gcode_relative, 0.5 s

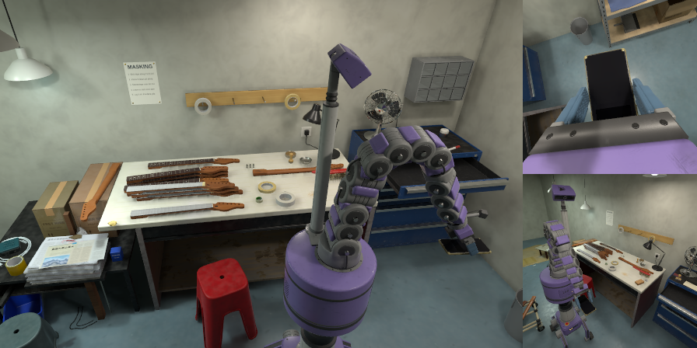R 521 -2 350, 55 0 -83, 0 -100 0, 79. Base. Camera -309 -939 1256, 4 85 -52, 100 -5 0

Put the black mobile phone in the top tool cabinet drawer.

G91 G1 X0.2 Y0.8 Z-0.1 A0.0 B0.0 C0.0 S58.0
M100 (base) 50.4 0.1 0.2
